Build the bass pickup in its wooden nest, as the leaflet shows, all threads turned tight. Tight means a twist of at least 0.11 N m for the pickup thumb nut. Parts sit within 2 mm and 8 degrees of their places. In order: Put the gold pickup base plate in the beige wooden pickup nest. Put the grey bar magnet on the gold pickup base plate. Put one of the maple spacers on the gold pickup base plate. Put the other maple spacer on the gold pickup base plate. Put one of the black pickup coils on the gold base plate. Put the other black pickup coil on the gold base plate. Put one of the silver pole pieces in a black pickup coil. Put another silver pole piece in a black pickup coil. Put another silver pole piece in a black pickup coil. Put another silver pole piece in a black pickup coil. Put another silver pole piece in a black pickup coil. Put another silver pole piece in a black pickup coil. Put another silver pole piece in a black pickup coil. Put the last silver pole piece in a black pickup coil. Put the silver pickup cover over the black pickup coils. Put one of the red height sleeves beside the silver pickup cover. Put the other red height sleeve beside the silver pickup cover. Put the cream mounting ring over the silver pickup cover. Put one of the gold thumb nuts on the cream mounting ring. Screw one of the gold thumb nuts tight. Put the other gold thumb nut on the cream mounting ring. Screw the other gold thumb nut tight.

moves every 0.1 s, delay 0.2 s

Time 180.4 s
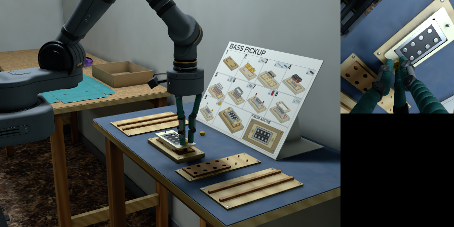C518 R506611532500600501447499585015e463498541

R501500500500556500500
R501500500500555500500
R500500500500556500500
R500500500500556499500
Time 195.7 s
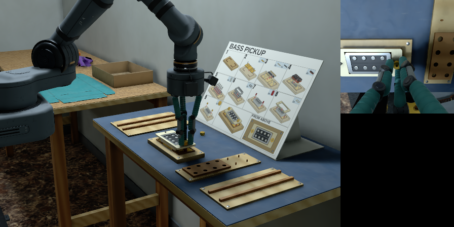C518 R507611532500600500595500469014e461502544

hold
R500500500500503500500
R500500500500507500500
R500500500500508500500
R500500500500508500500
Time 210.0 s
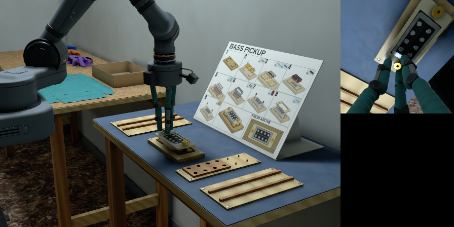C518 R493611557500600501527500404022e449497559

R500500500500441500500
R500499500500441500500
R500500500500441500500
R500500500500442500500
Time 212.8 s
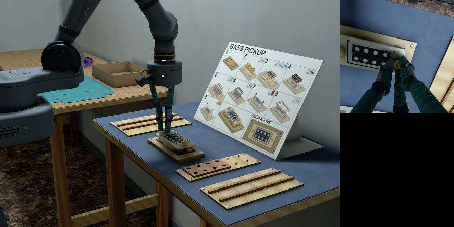C518 R492611557500600500402500521014e454492553

R501500501500559500500
R501500501500558500500
R501500500501558500500
R501500500501558500500
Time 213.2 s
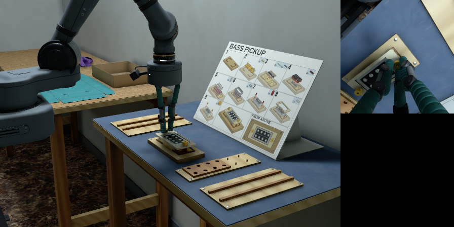C518 R492611557500600500455500589015e453493555

R501500501500558500500
R501500501500558500500
R501500500500558499500
R501499500500559499500
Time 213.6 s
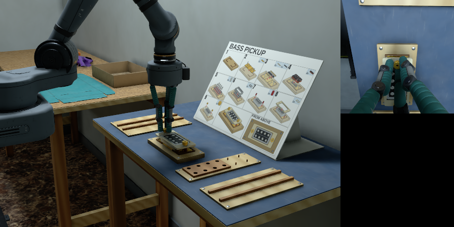C518 R492611557500600501530499595015e452494556

R501499500500559500500
R501499500500559500500
R501500500500558499500
R501500500500558499500
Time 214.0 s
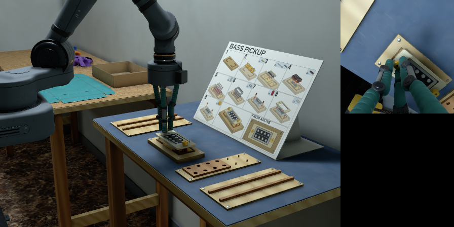C518 R492611557500600500593500537015e451495557

R501499500500558500500
R501499500500559500500
R501499500500559500500
R500499500500554500500
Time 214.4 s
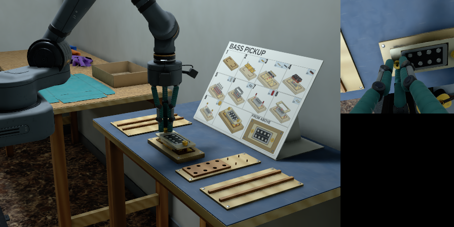C518 R492611557500600500582500442015e450496558

R500500500500534500500
R500500500500512500500
hold
hold
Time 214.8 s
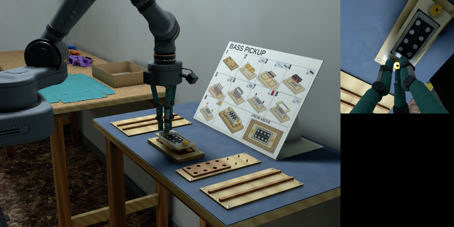C518 R492611557500600501522501402015e449497559

R500499500500500500510
R500499500500500500507
hold
hold
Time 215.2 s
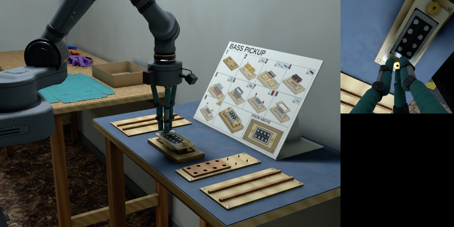C518 R492611557500600501520501402015e449497559

R500501500500496500500
R500501500500475500500
R500500500500453500500
R500500500500443500500
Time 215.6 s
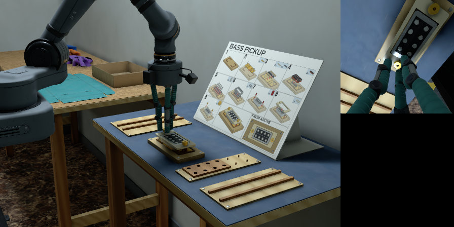C518 R493610557500600501520501402022e449497559

R500500500500442500500e500500500
R500500500500442500500
R500500500500441500500
R500500500500441500500
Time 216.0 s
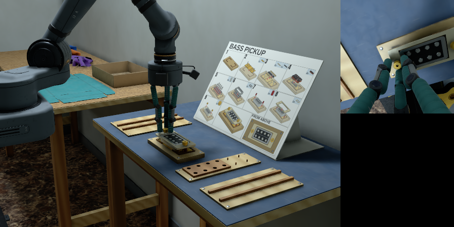C518 R493611557500600501584500446022e450497558

R500500500500441500500
R500500500500442500500
R500500500500442500500
R500500500500441500500
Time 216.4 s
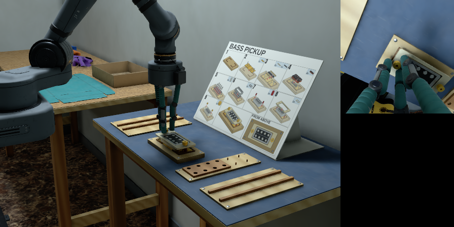C518 R493611557500600500595500532022e450495558

R500500500500442500500
R500500500500442500500
R500500500500441501500
R500500500500442500500
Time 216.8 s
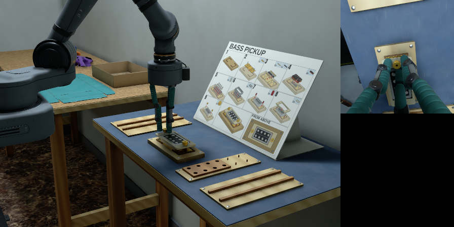C518 R493611557500600500535500594022e452494557

R500500500501442500500
R500500500500441500500
R500500499500442500500
R500500500500442500500
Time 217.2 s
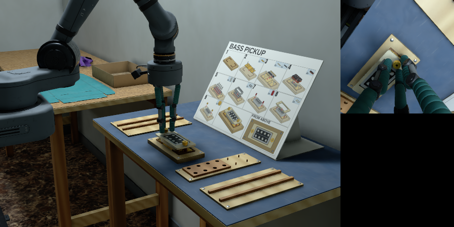C518 R493611557500600500449500586022e453493555

R500500500500441501500
R500500500500441500500
R500500500500446500492
R500500500500467500500
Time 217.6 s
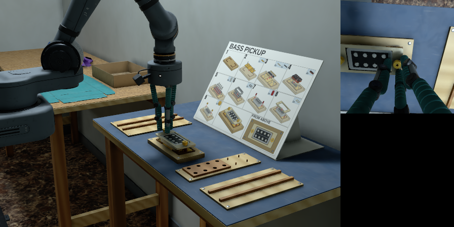C518 R493611557500600500401500514022e454492553

R500500500500488500500
hold
R500500500500505500497
R500500500500525500500e497502505
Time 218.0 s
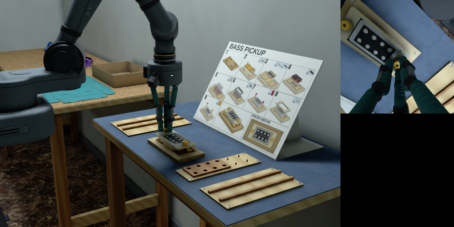C518 R492611557500600500407500463015e455491551

R500500500500547500500
R500500500500557500500
R500500500500559500500
R500500500500558500496
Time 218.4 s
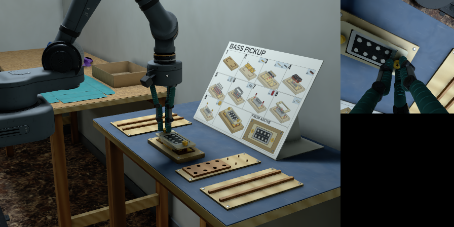C518 R492611557500600500401500488015e454492553

R500500500500558500508
R500500500500558500500
R500500500501559500500
R500500500501559500500
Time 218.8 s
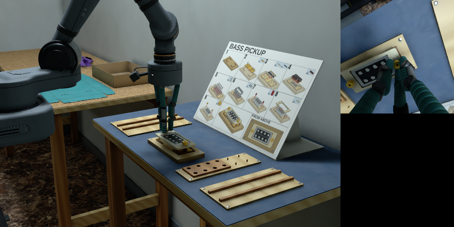C518 R492611557500600500436500577015e453493555

R500500500500558500500
R500500500500558500500
R500500501500559500500
R500500501500559500500
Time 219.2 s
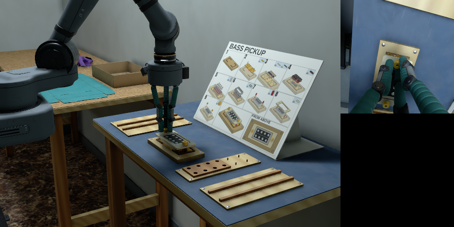C518 R492611557500600501519500598015e452494556

R500500501500558500500
R501499501500558500500
R501499500500558500500
R501500500500558500500
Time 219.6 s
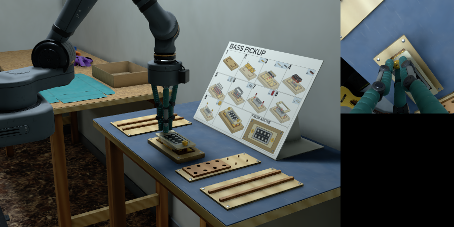C518 R492611557500600500588500547015e451495557

R501500500500559499500
R501499500500559499500
R501499500500558500500
R501499500500558500500
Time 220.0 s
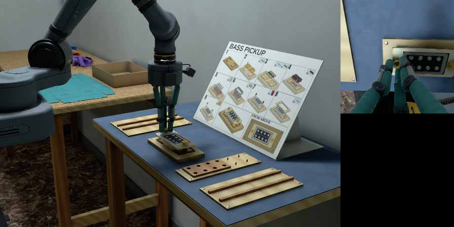C518 R492611557500600501592501461015e450496558

R501499500500555500500
R501499500500534500500
R501500500500512500500
hold
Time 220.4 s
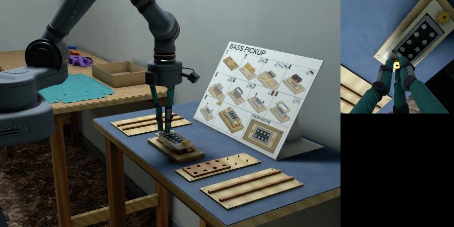C518 R492611557500600501530501405015e449497559

hold
R501500500500499499510
R501499500500499499507
R501499500
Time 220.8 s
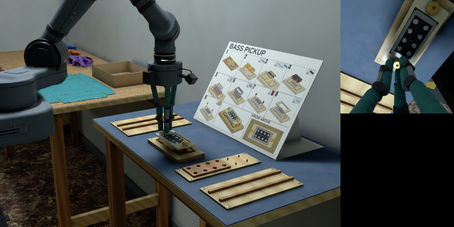C518 R492611557500600501519501402015e449497559

hold
R499501500500496501500
R499501500500477500500
R500500500500455500500
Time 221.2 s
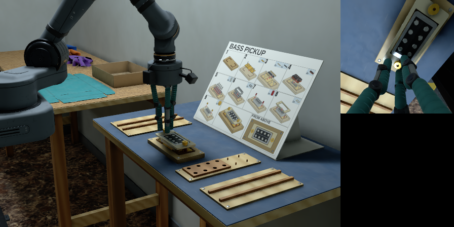C518 R493610557500600501520501402022e449497559

R500500500500445500500
R500500500500444500500
R500500500500444500500
R500500500501444500500e500500499
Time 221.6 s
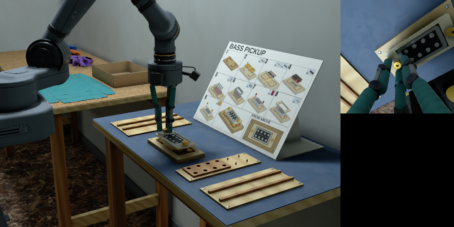C518 R492611557500600501569501428022e450497558

R500500500501444500500
R499500500500444500500
R500500500500444500500
R501501500501445500500
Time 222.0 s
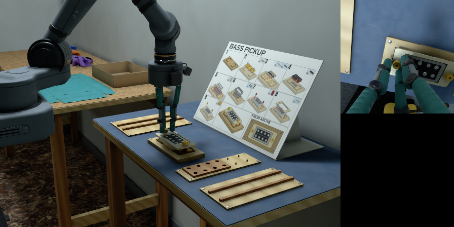C518 R493611557500600501600500493022e450496558

R500500500501444500500
R500500500500444500500
R500500500500444499500
R500500500501444500500
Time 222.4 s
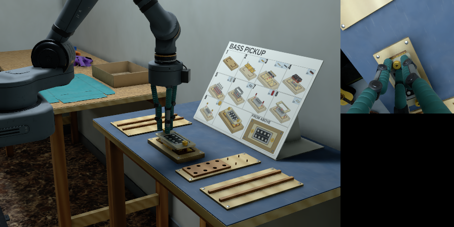C518 R493611557499600501571500570022e452495557

R500500500501445500500
R500500500500444500500
R500500500500444500500
R500500500500444500500
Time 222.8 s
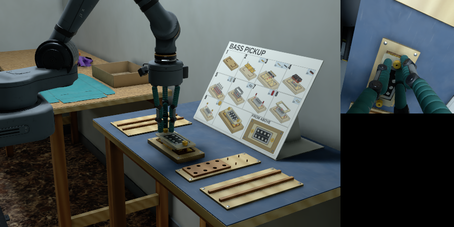C518 R492611557499600501484499599022e453494555

R500501500500444500500
R500501500500445500500
R500500500501445500500
R500500500501444500500
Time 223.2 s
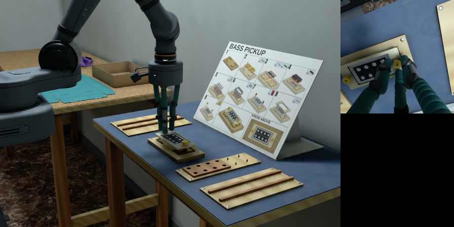C518 R493611557499600500421499561022e454493554

R500500499500444500500
R500500500500448500492
R500500500500468500500
R500500500500489500500
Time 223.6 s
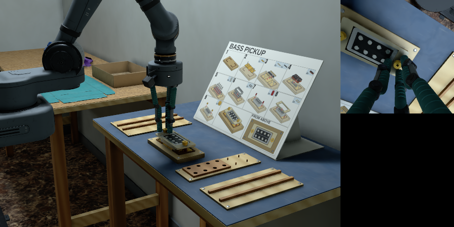C518 R493611557499600500402500482022e455492552

hold
R500500500500500500497
hold
hold
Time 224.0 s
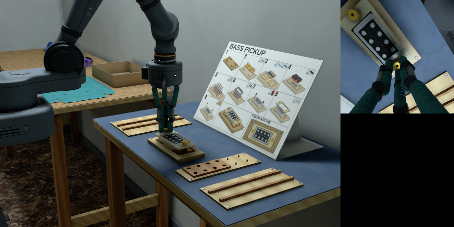C518 R492611557499600500416499445015e456492551

R500500500500524500500
R501500500500547500500
R501500500500555499500e495503508
R501500500500556499496
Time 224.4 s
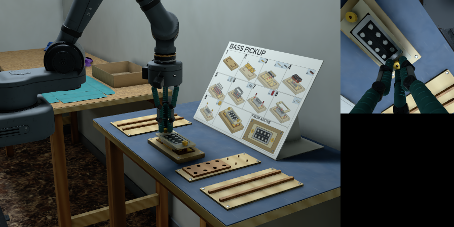C518 R492611557499600500414499449015e455492551

R501499500499556500508
R501499500500556500500
R501500500500556499500
R501500500499557499500
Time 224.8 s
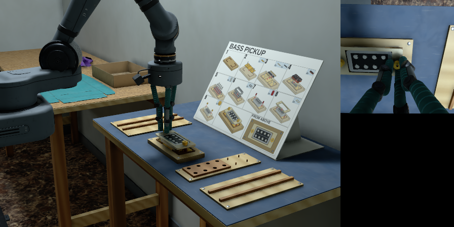C518 R492611557499600500404500529015e454493554

R501499500499557499500
R501499500500556499500
R501499500500555499500
R501499500500556499500
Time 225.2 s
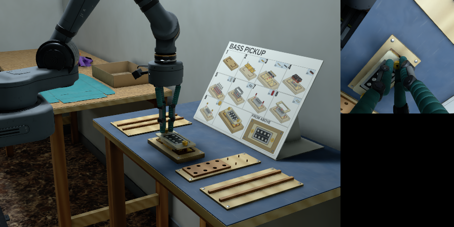C518 R492611557499600499469501595015e453494556

R501500500499556499500
R500500500499556499500
R500499500500556499500
R500499500500556499500
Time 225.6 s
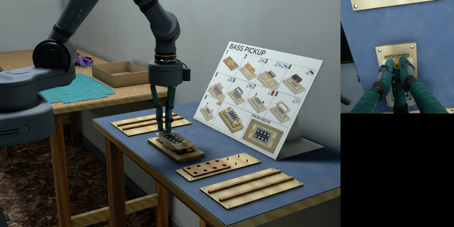C518 R492611557499600500542501591015e452495557

R500499500499556500500
R500500500499555500500
R500500500500556500500
R500499500500556499500
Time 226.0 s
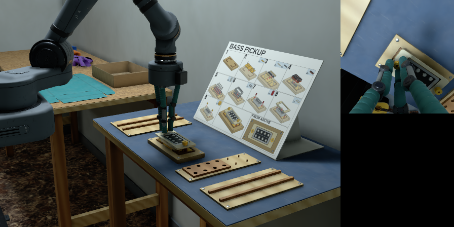C518 R492611557499600500598501519015e451496558

R500499500499556499500
R500499500499556500500
R500499500500556500500
R500500500500552500500
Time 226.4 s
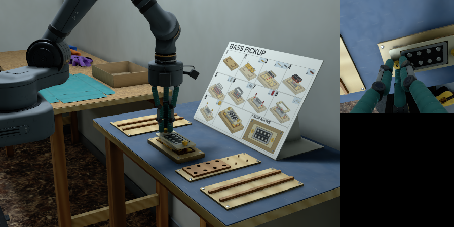C518 R492611557499600500579501439015e450497559

R500500500499532500500
R500499500500511500500
hold
R500499500500500500500
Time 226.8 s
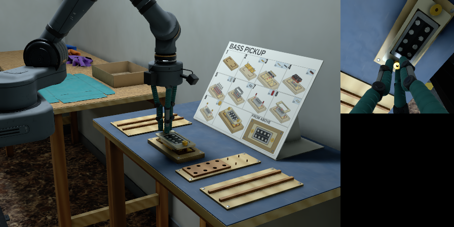C518 R492611557499600500523501403015e449498559

hold
hold
R500500500500500500510
R500500500500500500507
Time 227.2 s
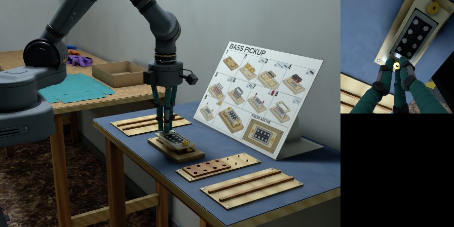C518 R492611557499600500519500402015e449498559

hold
hold
R500500500500496500500
R500500500500476500500
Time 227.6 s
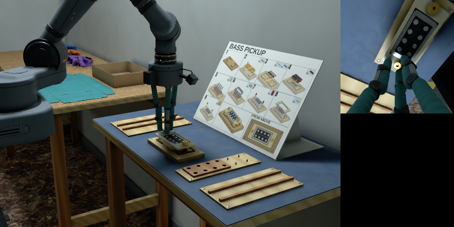C518 R493611557499600500519500402022e449498559

R500500500500455500500
R500500500501445500500
R500500500501443501500
R500500500500443500500
